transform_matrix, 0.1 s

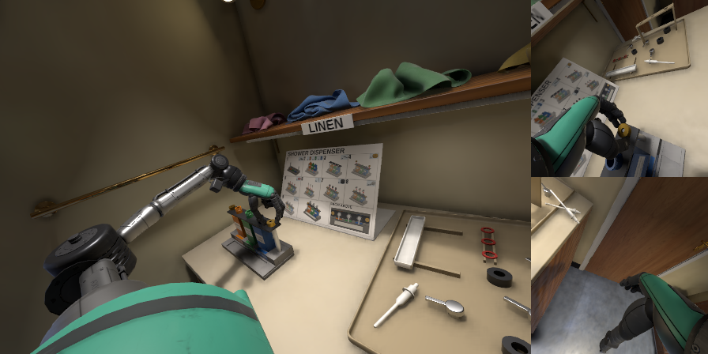R 448 -217 94, 0 0 -100, 100 1 0, 96, tips 15 -12 123, 21 106 124, 4 106 125, -13 107 122, -28 104 102. L 338 612 150, 2 0 -100, -88 47 -1, 23, tips 15 -27 124, 24 -65 125, 6 -66 125, -10 -40 66, -22 -39 59. Base. Head 67 9. Camera 176 86 438, 32 91 -27, 88 -39 -27
right matrix: -0.009 1.000 0.000 0.448 1.000 0.009 0.001 -0.217 0.001 0.000 -1.000 0.094; gripper: 0.096; thumb: 0.015 -0.012 0.123; index: 0.021 0.106 0.124; middle: 0.004 0.106 0.125; ring: -0.013 0.107 0.122; little: -0.028 0.104 0.102
left matrix: -0.467 -0.884 0.015 0.338 -0.884 0.467 0.001 0.612 -0.008 -0.013 -1.000 0.150; gripper: 0.023; thumb: 0.015 -0.027 0.124; index: 0.024 -0.065 0.125; middle: 0.006 -0.066 0.125; ring: -0.010 -0.040 0.066; little: -0.022 -0.039 0.059
base: 0.000 0.000 0.000
head: 1.169 0.166

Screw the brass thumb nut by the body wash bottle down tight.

left gripper: 0.018; thumb: 0.015 -0.032 0.123; index: 0.024 -0.063 0.125; middle: 0.006 -0.063 0.124; little: -0.021 -0.039 0.059
head: 1.168 0.166
